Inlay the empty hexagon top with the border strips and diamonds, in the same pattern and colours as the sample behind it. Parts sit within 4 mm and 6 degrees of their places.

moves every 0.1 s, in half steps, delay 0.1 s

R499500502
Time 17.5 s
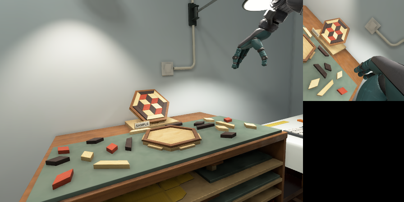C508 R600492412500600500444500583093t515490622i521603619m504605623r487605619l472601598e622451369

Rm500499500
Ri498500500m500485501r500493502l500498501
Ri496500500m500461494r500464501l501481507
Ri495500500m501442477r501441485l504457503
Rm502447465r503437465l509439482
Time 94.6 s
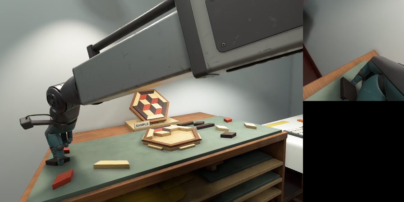C508 R423557365497600503430496571015t515521622i515567623m507536586r491531578l482532570e467502334

R509462504502516501500t501513497m500498496r500499496l502499496
R522448509502524501500m500498496r500499496l502500496
R548456519502534501500t501512497m500498496r500499496l501499496
R577476529502542501500m500499496r500499496l501499496
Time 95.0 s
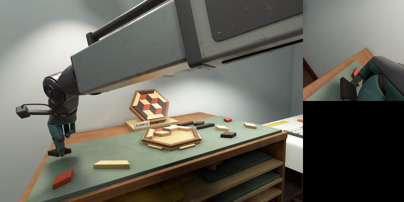C508 R426549366497600505440494580013t515522622i516566623m507533581r492530574l483531565e468496332

R592490535502544501500m500499496r500499496l501499496
R597498537502546501500i501490498m500499496r500499496
R598500539502546501500m500499496r500499496
R599500537503546499500m500499496r500499496l500501499
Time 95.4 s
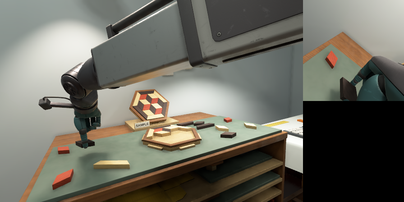C508 R445547373497600507469492595012t515521622i515565623m507532577r492529570l484530560e478494331

R601502538503546499500
R599502537503546499500m500500497r500500496l500501499
R600502540503546497500
R598502539503546497500m500500497r500500497l500501499
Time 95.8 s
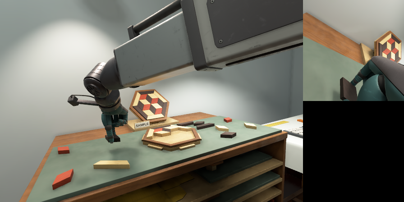C508 R463547380499600509498491600012t515521622i515565623m507532573r492528567l483530558e488494334

R600502540501546496500
R599502537501546498500
R598502539501546496500m500501499r500501497
R593502537501544496500
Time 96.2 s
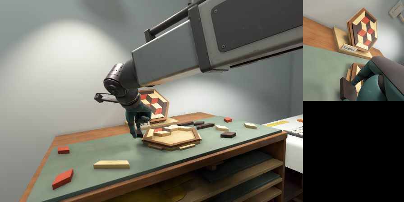C508 R487547389503599510534489593012t515521622i515565623m507532571r492528565l483531557e496494339

R578504531501538496500
R559506524501532498500
R539506516501524498500
R520506508501514498500
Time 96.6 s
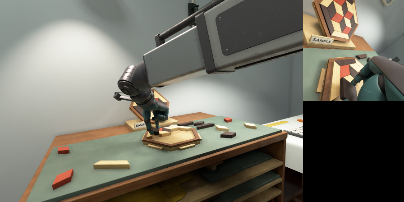C508 R502547394507599510557488581013t515521622i515565623m507533570r492529564l483531557e502495347

hold
hold
R501500503
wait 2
R500506500500502500500
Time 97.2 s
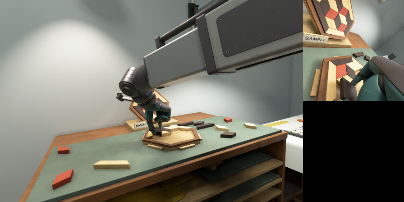C508 R504548395508599510560487579013t515521622i515565623m507533570r492529564l483531557e503496348

R500512500500504500500
R502518501
R501518503
R500512506
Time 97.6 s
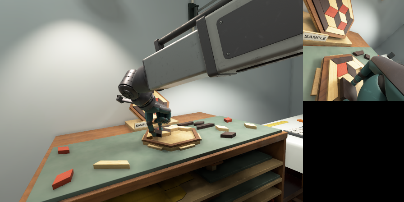C508 R504550394508599510561487578013t515521622i515565623m507533570r492529564l483531557e502498348

R498506510
R497502512
R497500512
hold
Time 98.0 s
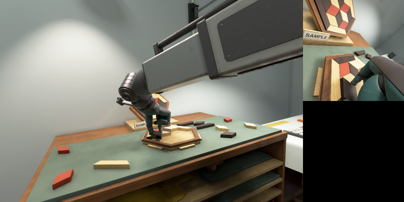C508 R503552396508599510561487578013t515521622i515565623m507533570r492529564l483531557e501499350

hold
Rt503514497
hold
Rt503510498i501493499
Rt501503500i500498500r500500499
R502502501t500499500i500501500r500500501l499500500
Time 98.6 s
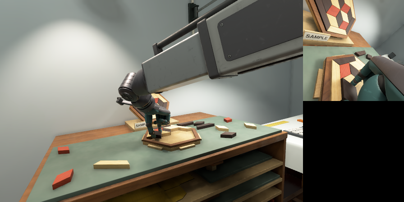C508 R503552396508599510561487578013t514521622i515565623m507533570r492529564l483531557e501499350

Rr499500500l499500500
Ri500501500r500500499l501500500
Rt500499500i500501500r500500499l501500500
R499498502t500498499i500504500
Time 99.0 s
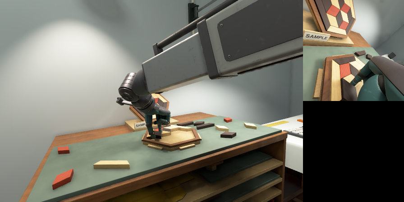C508 R503552396508599510561487578016t514518622i515566623m507533570r492529564l482531556e501499350

R499486502t500494499i499510500m500500504r500500503l500500502
R496474500500498500500t501492500i500515500m500501506r500499506l500500508
R467476496500492500500t501492501i500513500m500502511r499501509l500500510
R434486493497486501500t500496501m500501506r499501507l500501510
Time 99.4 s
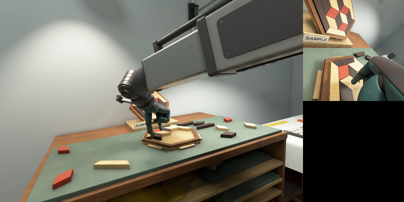C508 R503549396508599510561487578025t514514621i515575623m507533573r492529567l483531558e501497350

R405496490497480501500t501500500m499500507r499501505
R393500487497478501500t500502500m499501506r500501503l500501504
R387500485497476501500t500503500r500501503
R387500485497474503500l500501502
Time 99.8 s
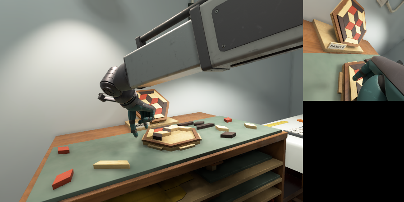C508 R485547394507599510550488586032t515511622i515582623m506534583r491530576l482532567e489495347

R389500486497474503500i500499500m500501502l500501502
R389498488497474503500m500501502r500501501
R389498488497474503500
R389500488497474503500m500501501l500500501
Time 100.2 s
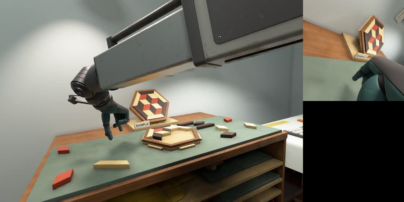C508 R464547391505599509536490593031t515513622i515582623m506535586r492531578l482532569e472495345

R389500486497474503500
R389500486497474503500
R391500487497476503500
R397504489497476501500
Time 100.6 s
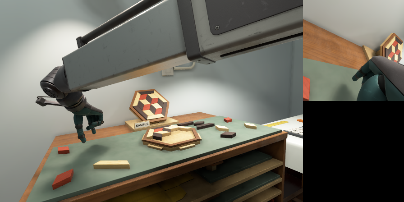C508 R437547388502600507516493598031t515513622i515582623m506536587r492532579l482533570e456495343

R418514491497478501500
R440522493499482504500
R467520497499488504500
R487514501499492502500
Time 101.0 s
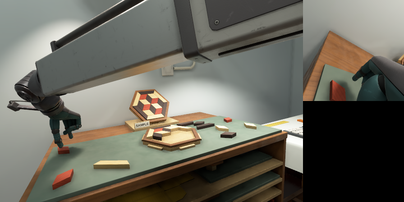C508 R418550385501600506501494600031t515513622i515582623m506536587r492532579l482533570e443497343

R497508501
hold
hold
hold
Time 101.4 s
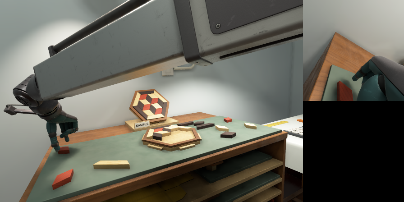C508 R416552385500600505497495600031t515513622i515582623m506536587r492532579l482533570e442499343

R502514501t500503500i499497500
R502528501t500506500i499494500
R502528501t500510500i500491500
R501518503t500510500i500491500
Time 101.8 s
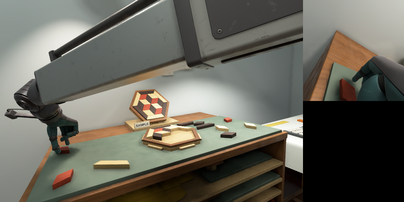C508 R416556385500600505497495600025t515517622i515578623m506536587r492532579l482533570e442501343

Ri500493500
Ri500492500
Rt500506499
hold
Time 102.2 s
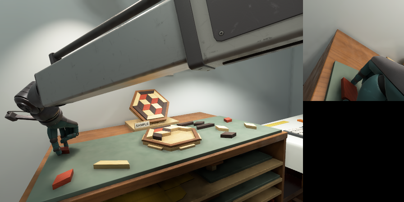C508 R416557384500600505497495600017t515521623i515570623m506536587r492532579l482533570e442503343

Rt501505499i501496500
R503504503t501509498i501492499m500499497r500499497l501499499
R503496503t502514496i502488498m500498496r500499496l501499496
R503484503500496500500t501515496i501488498m500498496l502499496
R509462504502486501500t501516496i502487497m500498496r500499496l502499496
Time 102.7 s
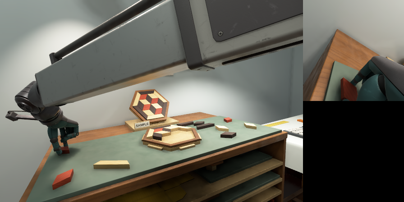C508 R417556385500600505497495600014t515522622i515566623m506535584r492531576l482532568e442502343

R523448503504478501500m500498496r500499496l502500496
R552456506504470500500t501514497m501498496r500499496l501499496
R579474508504464500500m501499496r500499496l501499496
R597490511504460501500m500499496r500499496l500499496
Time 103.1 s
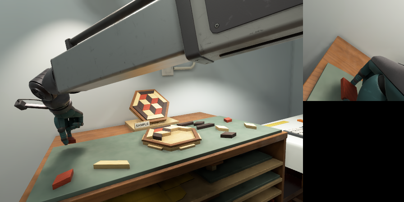C508 R424548386499600507479493598012t515522622i516566623m507533580r492530572l484531563e452495343

R603496511503460503500m500499496r500499496
R605500512503460503500m500499496r500499496l500500498
R605500512504460501500m500499496r500499496l500501498
R605500512504460501500
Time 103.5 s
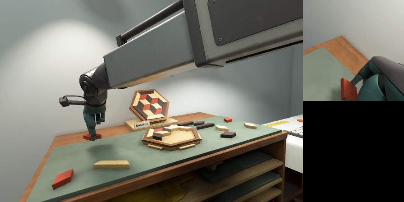C508 R445547387495599509452490587012t515522622i516566623m507532575r492529568l483530559e480495345

R605500512503460503500m500500497r500500496l500501499
R604502514503460503500
R604502514503460503500
R604502514501460503500m500501498r500501497l501500500
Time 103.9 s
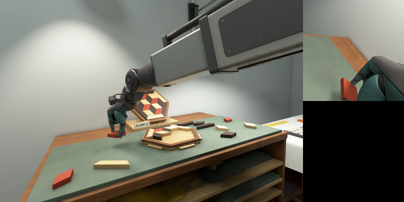C508 R467547389490599510429486569012t515522622i516566623m507532572r492528565l483531557e507495349

R605500512501460503500
R604500514501458503500
R604502514501458503500
R603504513500458504500
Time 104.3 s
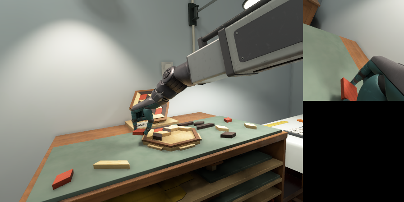C508 R489547392485599508412483545012t515522622i516566623m507533570r492529564l483531556e531496356

R597504511500460504500
R580504510499464502500
R561506509497470501500
R538506507498480499500
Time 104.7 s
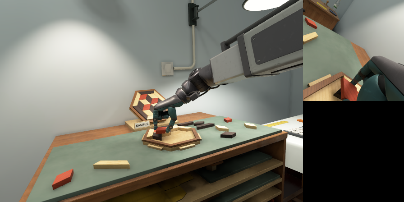C508 R507547393480598505404479520012t515522622i516566623m507533570r492529564l483531556e551497366

R520506504498488499500
R507504503
hold
hold
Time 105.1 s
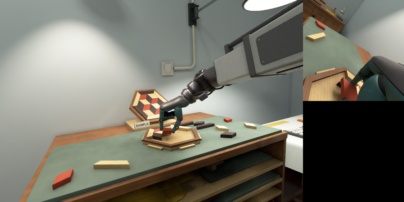C508 R511548394479598502403479513012t515522622i516566623m507533570r492529564l483531556e556498370

hold
hold
hold
R498500499
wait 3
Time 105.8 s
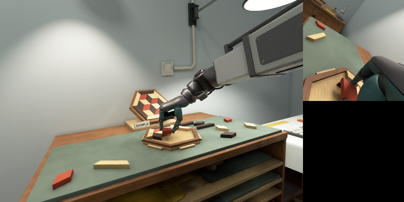C508 R511548394479598502403479513012t515522622i516566623m507533570r492529564l483531556e556498370

R500506500500502500500
R500514500
R500520500500502500500
R499522502
R496514505
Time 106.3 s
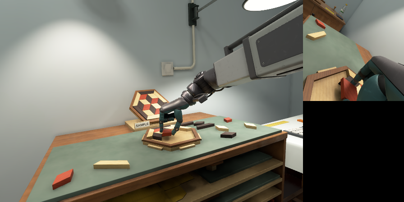C508 R511550393479598503403479514012t515522622i516566623m507533570r492529564l483531556e556500369

R492506510
hold
R498500506
hold
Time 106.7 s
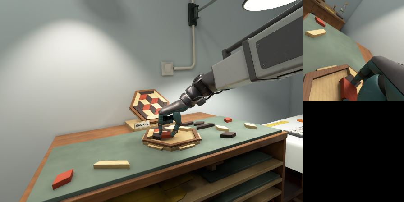C508 R510552394479598502403479514012t515522622i516566623m507533570r492529564l483531556e555502370

hold
R500502500t501511498i501491499r500500499
R502502501t500504499i500497499
R502500501t500499500i500500499r499500500
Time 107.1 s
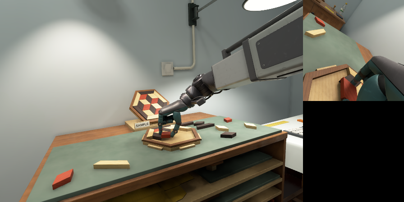C508 R510552394480598503403479514013t516522622i516566623m507533570r493529564l483531556e555502370

Ri500500499r499500500
Rt500499500i500501500r500500499
R499498502t500499500i500501500r500500499
R500482500500502500500t500497500i500503500
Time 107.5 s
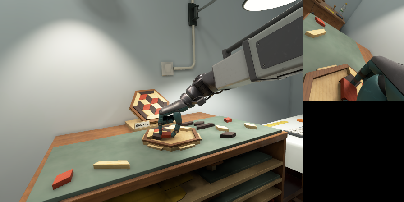C508 R510552394479598503403479514015t515520622i516567623m507533570r492529565l483531556e555502370

R505468504500504500500t500494499i500508500m500500504r500500503l500499503
R527472517501508498500t500492499i500512500m500501505r500499505l499500505
R553486534499514497500t500495499i500511500m499502511r499501509l499501510
R574496547499520497500t500498500l500501509
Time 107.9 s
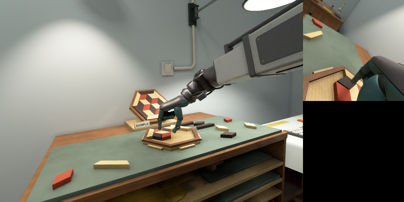C508 R513547396480598504404480517024t516515622i516575623m507533573r493529567l483530559e557498370

R584500555500526496500m499503508r499501505l500500503
R587500556498528495500m500501503r500501503l500500504
R587500556498528495500i499501500m500501503r500501503l500501504
R587502556498526495500m500501503l500502505
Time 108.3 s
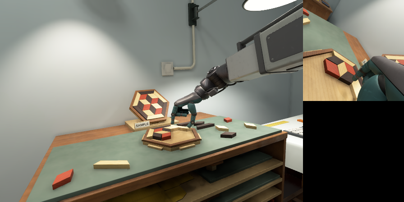C508 R530547406483598505408482534030t515513622i516581623m506535583r492530575l482531566e569496374

R587500556498526495500r500501502l500501502
R587500556498528495500m500501502l500501502
R587500556500528496500m500500502
R589500557500528496500
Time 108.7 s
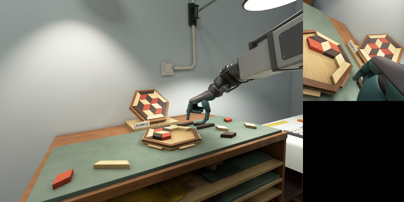C508 R549547418487599506416486552031t516513622i515582623m506536585r492531578l482532570e582496380

R589500557498528495500m500500501
R587500558498528495500
R587500558498526495500
R587500556498526495500
